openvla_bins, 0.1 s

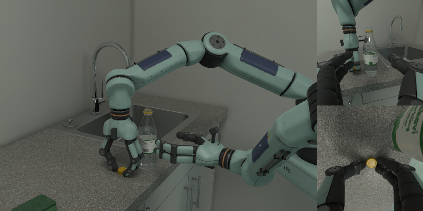R -125 205 1127, -2 95 30, 92 13 -36, 26, tips 0 -22 173, 15 27 176, -15 26 176. L 43 115 1091, -81 -20 55, 58 -23 78, 98, tips 0 61 177, 15 -59 178, -15 -59 178. Camera 559, 3 -95 -30

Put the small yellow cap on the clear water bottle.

128 128 128 128 128 128 70 128 122 130 128 133 129 128 132 129 128 128 128 128 128 128 164 128 128 128 128 128 128 128 128 128
